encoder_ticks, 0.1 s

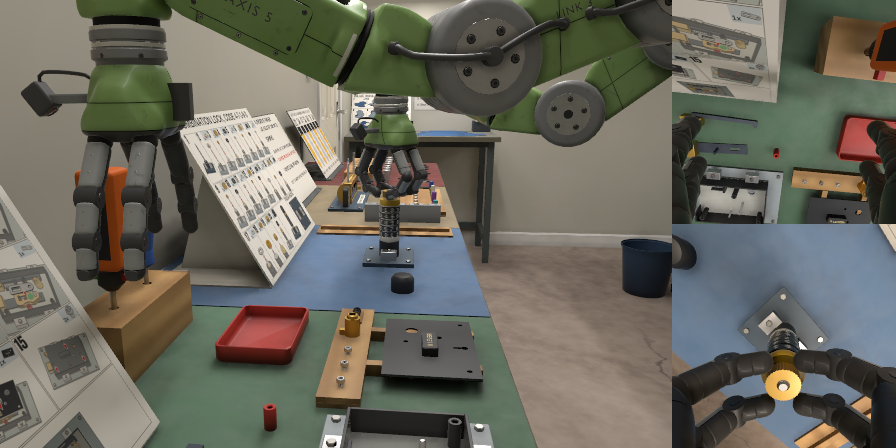R joints -9 -25 64 77 114 155 135, 429 -145 115, 0 -1 -100, 98 -21 0, 13, tips 18 -15 131, 18 15 131, -18 14 131, -18 -15 131. L joints 42 -35 92 58 114 155 -165, 344 436 178, 0 0 -100, 54 -84 0, 126, tips 18 74 147, 18 -74 147, -18 -74 147, -18 74 147. Torso joints 793. Base. Camera -80 744 306, 56 -80 -23, -82 -58 -1
1950,1760,2773,2924,3340,3813,3580,13,18,-15,131,18,15,131,-18,14,131,-18,-15,131,2527,1646,3099,2713,3342,3814,166,126,18,74,147,18,-74,147,-18,-74,147,-18,74,147,793,0,0,2048

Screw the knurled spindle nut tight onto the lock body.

1950,1732,2827,2880,3384,3764,3320,13,18,-14,130,18,14,130,-18,14,131,-18,-15,131,2526,1646,3099,2713,3342,3814,166,126,18,74,147,18,-74,147,-18,-74,147,-18,74,147,793,0,0,2048
